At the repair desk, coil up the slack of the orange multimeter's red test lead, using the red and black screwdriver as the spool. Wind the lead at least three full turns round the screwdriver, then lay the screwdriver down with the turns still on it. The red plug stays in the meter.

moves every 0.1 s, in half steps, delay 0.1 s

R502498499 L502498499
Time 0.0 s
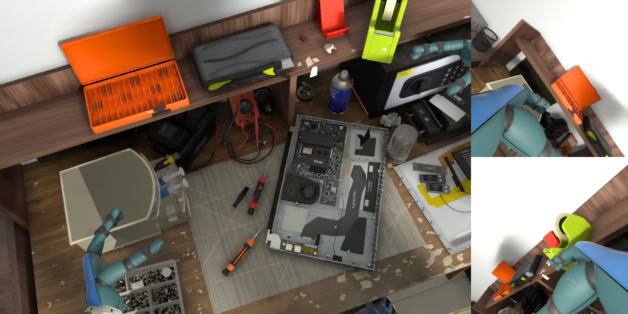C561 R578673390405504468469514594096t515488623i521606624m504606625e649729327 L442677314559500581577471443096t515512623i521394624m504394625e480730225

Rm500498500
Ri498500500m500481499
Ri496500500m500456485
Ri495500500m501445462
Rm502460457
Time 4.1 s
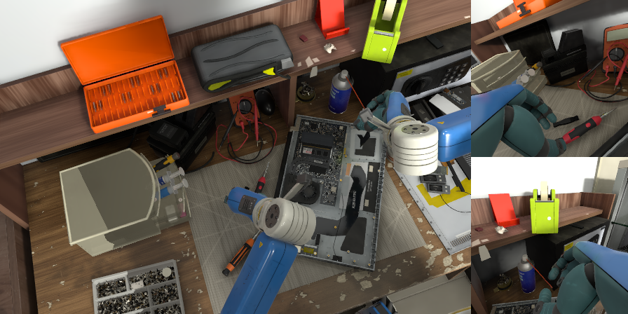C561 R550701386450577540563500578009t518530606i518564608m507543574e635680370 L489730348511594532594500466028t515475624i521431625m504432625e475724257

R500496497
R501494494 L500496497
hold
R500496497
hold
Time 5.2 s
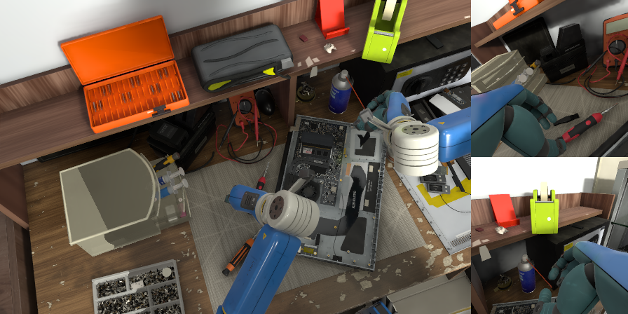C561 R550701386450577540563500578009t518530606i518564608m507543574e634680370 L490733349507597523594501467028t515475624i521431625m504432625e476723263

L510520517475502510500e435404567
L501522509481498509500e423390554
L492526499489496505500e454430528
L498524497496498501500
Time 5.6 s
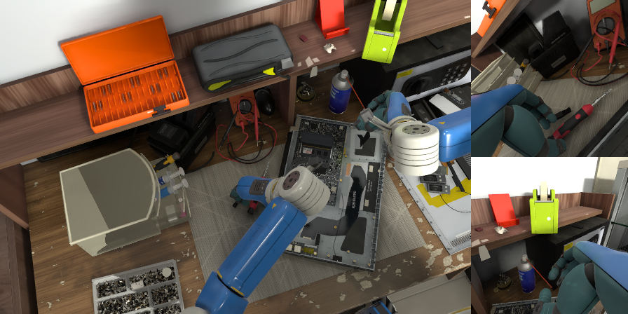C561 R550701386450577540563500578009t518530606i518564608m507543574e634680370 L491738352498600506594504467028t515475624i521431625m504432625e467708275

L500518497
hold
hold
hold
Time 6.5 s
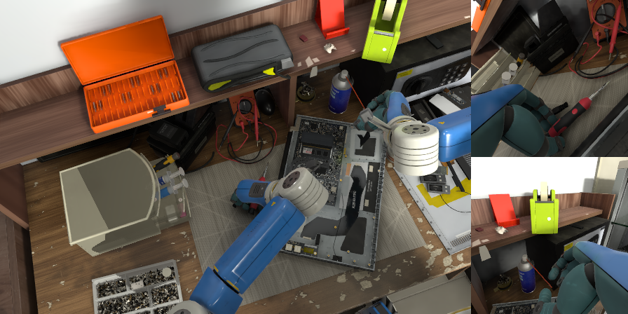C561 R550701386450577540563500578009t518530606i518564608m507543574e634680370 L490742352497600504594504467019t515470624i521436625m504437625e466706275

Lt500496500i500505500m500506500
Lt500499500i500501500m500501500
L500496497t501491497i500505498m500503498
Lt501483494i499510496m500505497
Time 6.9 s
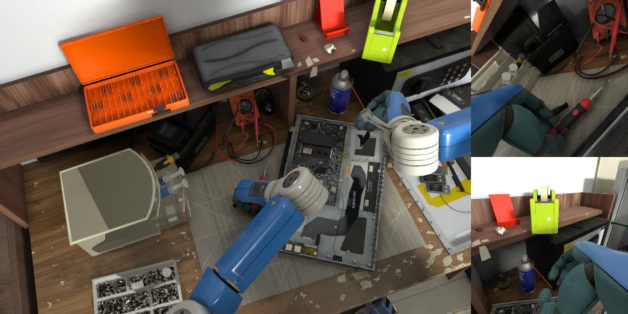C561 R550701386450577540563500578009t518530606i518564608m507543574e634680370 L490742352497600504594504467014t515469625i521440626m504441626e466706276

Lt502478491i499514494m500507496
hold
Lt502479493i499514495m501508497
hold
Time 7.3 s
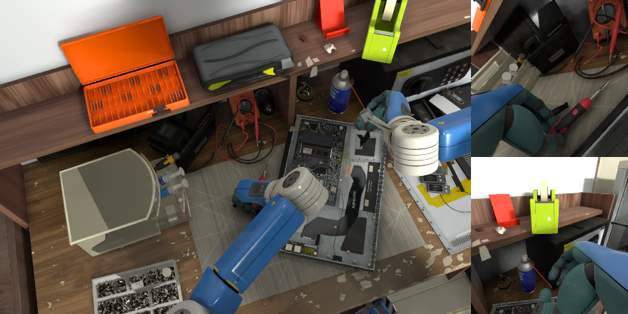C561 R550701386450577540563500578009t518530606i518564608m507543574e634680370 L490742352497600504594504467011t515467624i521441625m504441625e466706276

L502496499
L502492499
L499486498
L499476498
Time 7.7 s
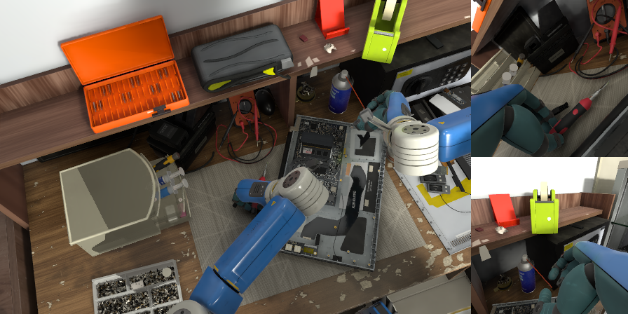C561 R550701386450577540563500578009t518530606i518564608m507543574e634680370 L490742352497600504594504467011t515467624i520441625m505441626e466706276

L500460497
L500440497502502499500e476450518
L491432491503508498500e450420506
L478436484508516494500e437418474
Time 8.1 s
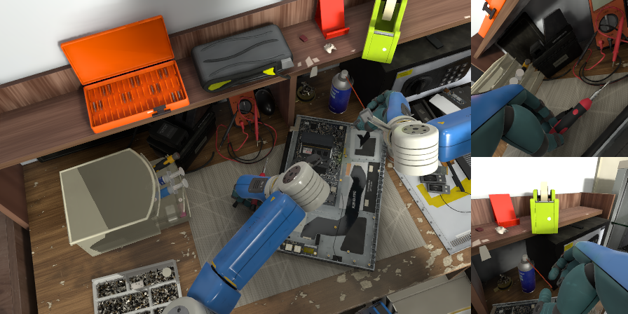C561 R550701386450577540563500578009t518530606i518564608m507543574e634680370 L490734352498600504594503467011t515467624i520441625m505441626e464702277

L467448472513524488500e439444436
L459458468515528484500e442466406
L457466465517532483500e448472392
L457466467517532483500e459476386
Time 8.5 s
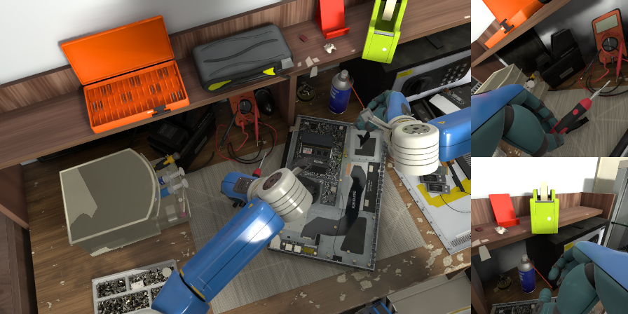C561 R550701386450577540563500578009t518530606i518564608m507543574e634680370 L485724348506599512588500453011t515467624i520441625m505441626e452689267

R490502500500504503500e486490505 L458468466517532483500e471482382
R471510501499508506500e467486509 L456468467518532484500e479474382
R448522503500514510500e439492512 L457468467517532485500
R428532506501518512500e415500509 L458466469518534484500
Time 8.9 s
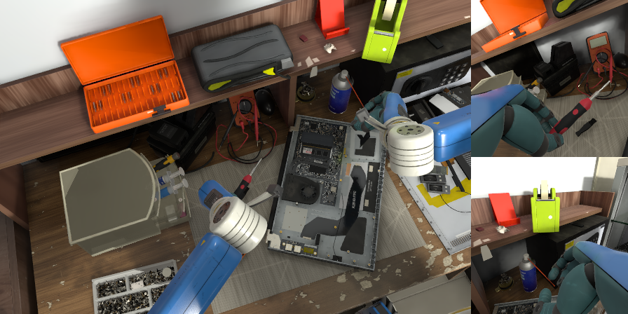C561 R547702386450576541565501576009t518530606i518564608m507543574e632679371 L477718342521596520575497434011t515467624i520441625m505441626e445684243

R416538507501522514500e404510503 L458468469517534483500
R410540506499522516500e399518494 L456470470517532483500
R410540506499522516500 L453470470516532481500
R414540508499522516500 L453470472514532478500
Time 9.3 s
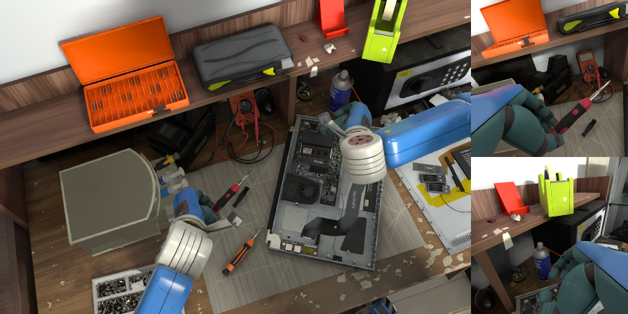C561 R531710388449571549574508566009t518530606i518564608m507543574e613680372 L468711336537590524558498418011t515467624i520441625m505441626e444673223

R417544511501524514500e408546465 L452472475511530477500
R419548517501524512500e407552454 L454474477511528477500
R424548521500524507500e412550447 L459476478510526480500
R432550525501524504500e414540443 L466478480508524484500
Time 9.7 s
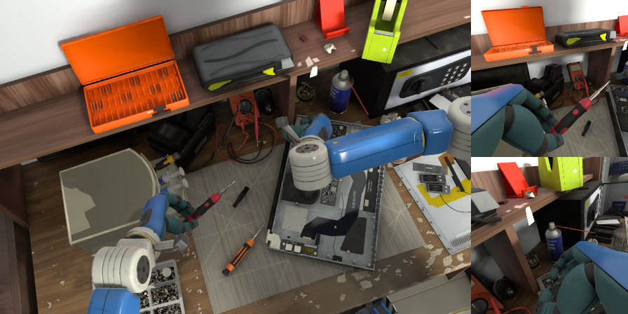C561 R513719391452567557583515553009t518530606i518564608m507543574e594689365 L459706331554581522539498408011t515467624i520441625m505441626e445668214

R443546527501522504500e420528444 L475484483506520488500
R453542524501518502500e430518447 L485486489505514489500
R465532520501514502500e442510453 L493490493503508493500
R475522516500510500500e452504461
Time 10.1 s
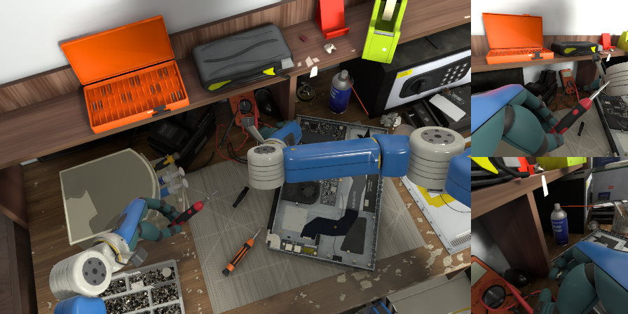C561 R500729396460566564590517539009t518530606i518564608m507543574e577695354 L452703327565574518526500403011t515467624i520441625m505441626e446674215

R485512511 L502494499500502500500
L504496499
R503498500501500502500
R504496499
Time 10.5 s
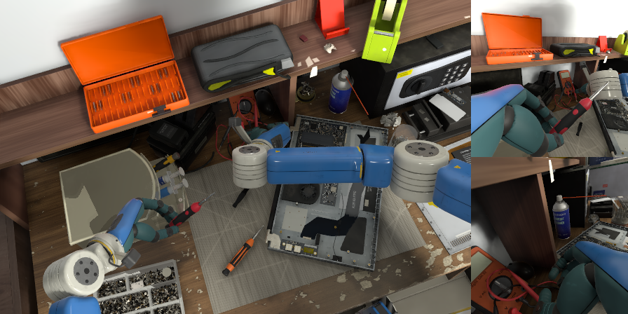C561 R496733398463566566592516535009t518530606i518564608m507543574e571696349 L452702327566573516524500403011t515467624i520441625m505441626e446675215

hold
hold
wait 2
R506496501 L504496499
hold
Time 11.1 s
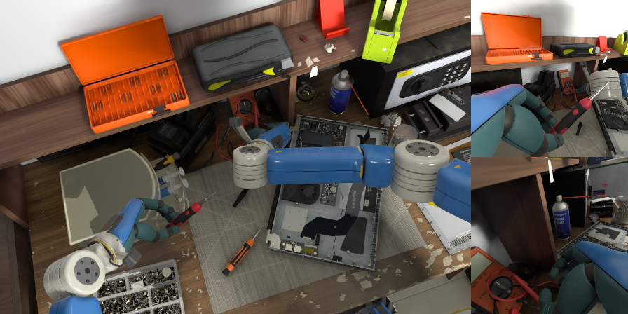C561 R496733398463566566592517535009t518530606i518564608m507543574e571696349 L452702327566573516524500403011t515467624i520441625m505441626e446675215

L504496499
hold
hold
R499504506
R494512512
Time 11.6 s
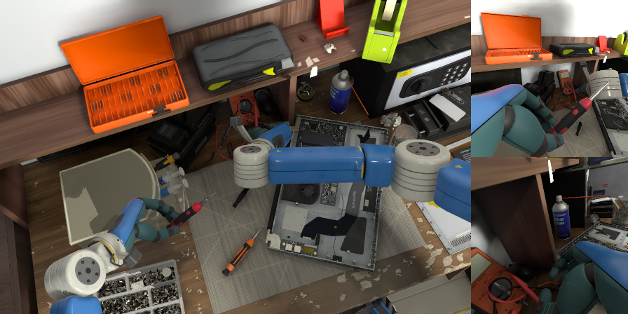C561 R496733399463566566592517535009t518530606i518564608m507543574e571696349 L452702327566573516524500403011t515467624i520441625m505441626e446675215

R488520521
R485522523
R486520522
R491518519t500505500i500495500
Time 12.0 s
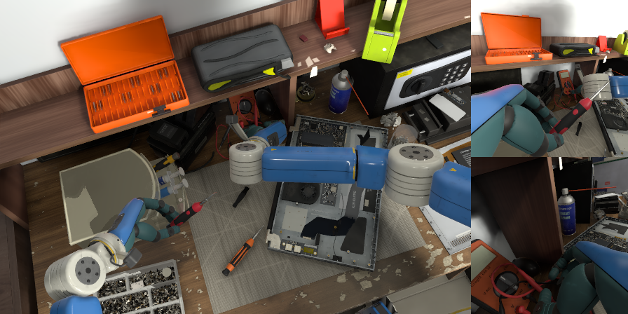C561 R493737403463566566592517535009t518530606i518564608m507543574e568695346 L452702327566573516524500403011t515467624i520441625m505441626e446675215

R496512515
R497508510i501494500
Rt500502500i501494500
Ri501494500
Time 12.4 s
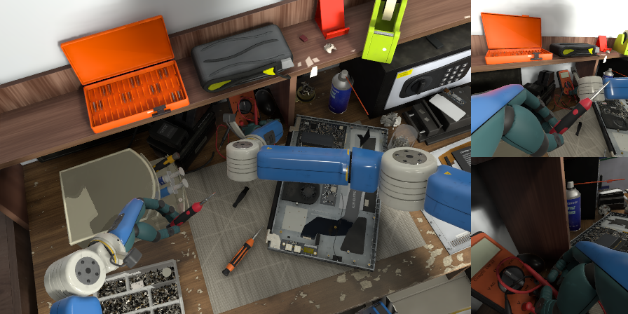C561 R492740406463566566592517535002t518534607i518558608m507543574e564693344 L452702327566573516524500403011t515467624i520441625m505441626e446675215

Rt500502500i501494500
Rt500503500i500496499
Rt500500499i500498498
R503498500t501503497i501496496m500500498 Lt501479492i500514495m499508496
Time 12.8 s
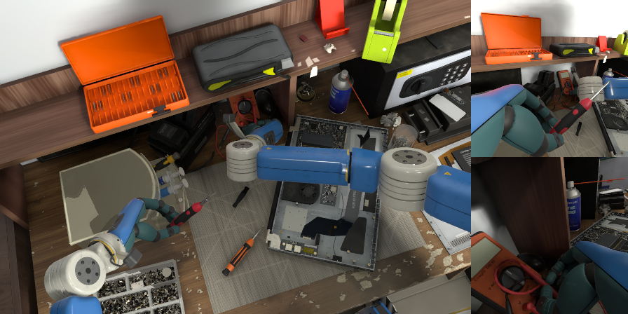C561 R492740406463565566592517535000t518535607i519554609m507543574e564693344 L452702327566573516524500403011t515467624i520441625m505441626e446675215

Rt501505496i502494496m500500497
Rt501506497m500500497
Rt500507497i500493497m500500497
Rm500500497
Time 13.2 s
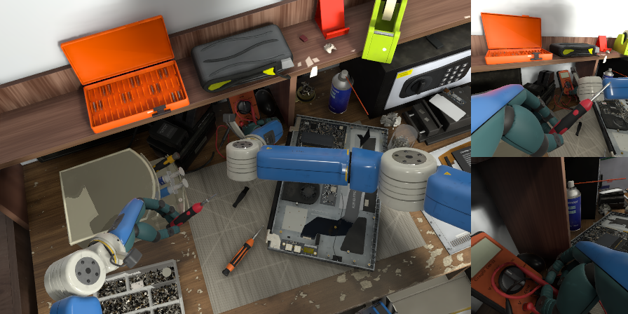C561 R492740406463566566592517535000t518535606i520553608m507543571e564693343 L452702327566573516524500403011t515467624i521441625m503441625e446675215

Ri501493496m500500497
Rt501507497m500500497
hold
Rm500500497
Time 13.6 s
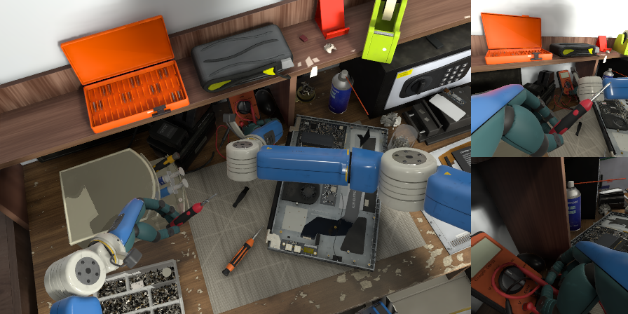C561 R492740406463566566592517535000t518535606i520552608m507543567e564693343 L452702327566573516524500403011t515467624i521441625m503441625e446675215

hold
hold
R507482490t501510495i501490494m500501498
R511466477t501512494i501489493
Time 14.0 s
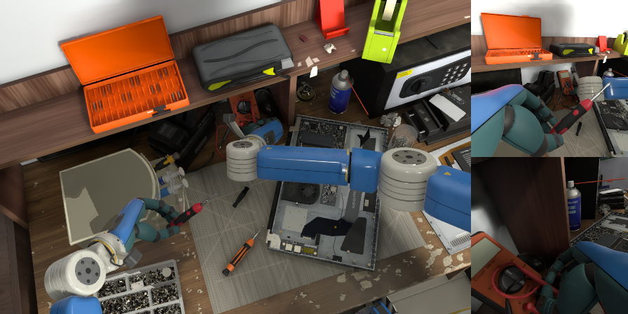C561 R492740405463566566592517535000t518536606i520552608m507544564e564694344 L452702327566573516524500403011t515467624i521441625m503441625e446675215

R517446463500498500500t502513494i502488493
R520432453499494498500m500501499
R524426451495482494500i503488492e543496538
R520428453491472491500e545490542
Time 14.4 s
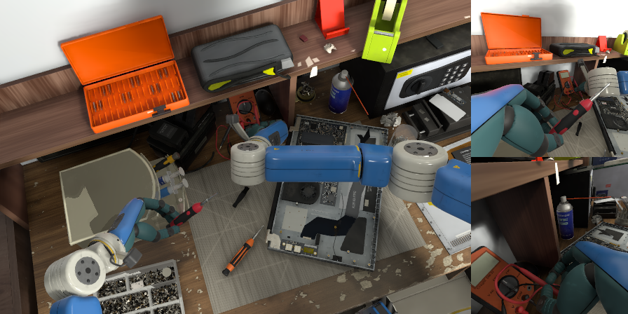C561 R494730398461566564591516538000t518536606i519552609m507545563e570695348 L452702327566573516524500403011t515467624i521441625m503441625e446675215

R520432456490466490500e544486540
R518436457490464490500e537486535
R516436461492462489500e535480531
R515436462492462489500e527478527
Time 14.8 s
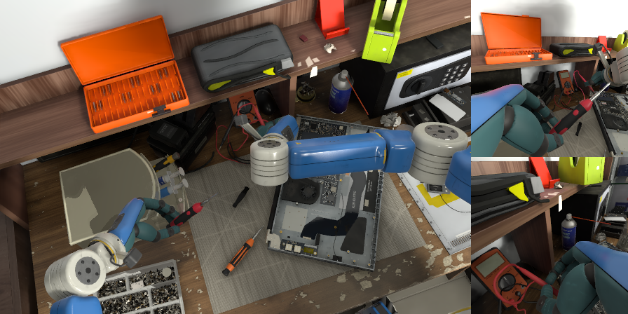C561 R498715387452574547579513560000t518536606i519552609m507545562e581692358 L452702327566573516524500403011t515467624i521441625m503441625e446675215

R510432463492464489500e520470525
R509428464491464487500t501511494i502490493e513460525
R505420469491464487500t501509495i502491494e509446526
R502418472491466487500t501508496e505438524
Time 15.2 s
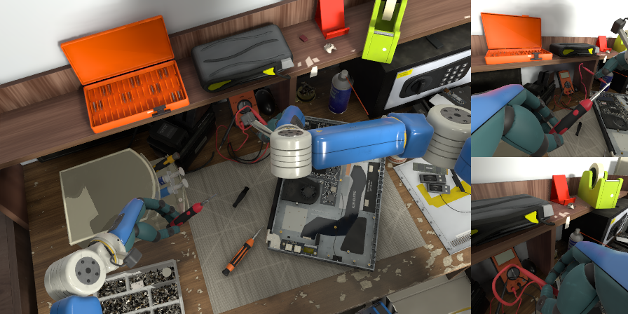C561 R499702380449581529562511578000t518536606i519552609m507545562e585684364 L452702327566573516524500403011t515467624i521441625m503441625e446675215

R500420473492468489500i501492494e501438519
R502424472492470489500e502442516
R502432469492472489500e499442513
R504440465493474490500e500446510
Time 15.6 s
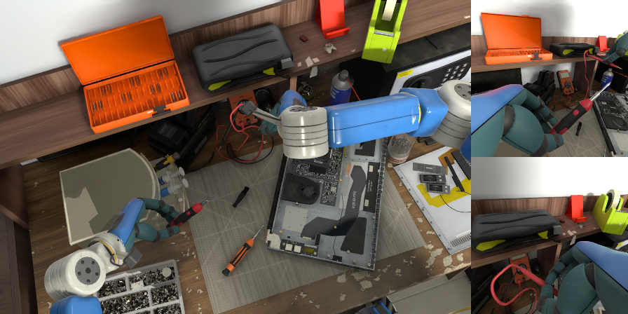C561 R499688374450585515547511588000t518536606i519552609m507545562e585675366 L452702327566573516524500403011t515467624i521441625m503441625e446675215

R505448459496474491500e500450507
R505456456496478491500e498454504
R506460454496480491500e497454502
R507462455497480492500e496454501
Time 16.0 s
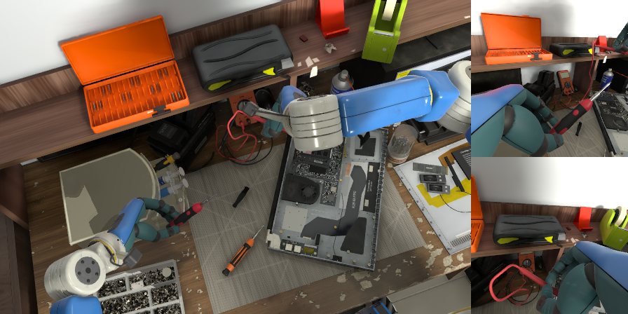C561 R499679366455589504532512594000t518536606i519552609m507545562e585664368 L452702327566573516524500403011t515467624i521441625m503441625e446675215

R507466458497482492500e498454501 Le500506503
R507468458497482492500e499450498 L506498501
R507472455498482494500e502452499 L515508507499498508500
R510478453498484494500e503452498 L527526513496496518500
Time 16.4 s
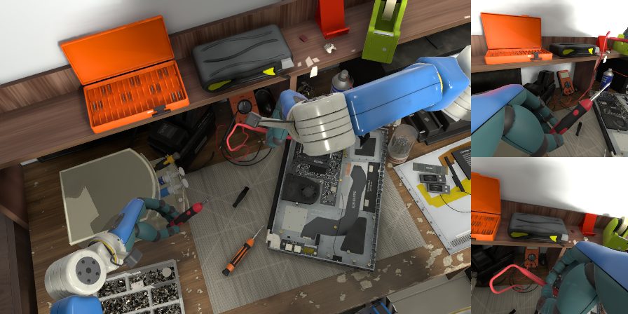C561 R500673357460591497520512597000t518536606i519552609m507545562e585655368 L453703327566573516524500403011t515467624i521441625m503441625e446676215

R512482452496484495500e502456496 L541542522493496527500
R514486451498484497500e505458496 L554556530491494531500
R514494451499484496500e504458495 L555556539492494530500
R515498449499486496500e504462495 L552550548493496525500
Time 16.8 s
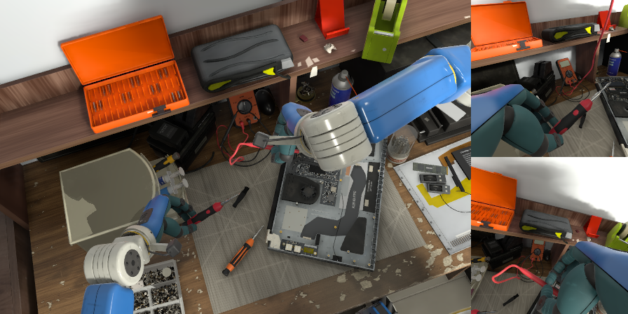C561 R502670347463593492509512599000t518536606i519552609m507545562e586645368 L460713332550585514528499404011t515467624i521441625m503441625e445673218

R514502451499488498500e503464493 L545542566498498514500
R513502456499490498500e505464494 L538532583501498504500
R512502462499490498500e503462490 L532522595504498495500
R511502465499490498500e505460489 L528510596505500489500
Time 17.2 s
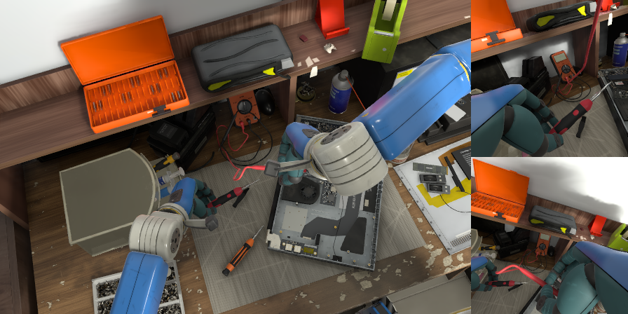C561 R505671337466593489501513599000t518536606i519552609m507545562e587637366 L468722346544589513529500404011t515467624i521441625m503441625e444680231

R513500466499492498500e503466490 L518490583503500488500
R510500470499492498500e500478493 L507470567503500488500
R509498481 L498458548503500490500
L496460535504500492500
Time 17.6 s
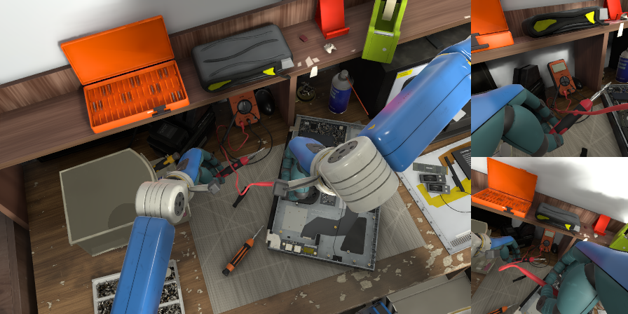C561 R506672331468594486495513599000t518536606i519552609m507545562e587631364 L471720363551584515529499404011t515467624i521441625m503441625e446687248

R503496498 L499472518
L502488506502498499500
hold
hold
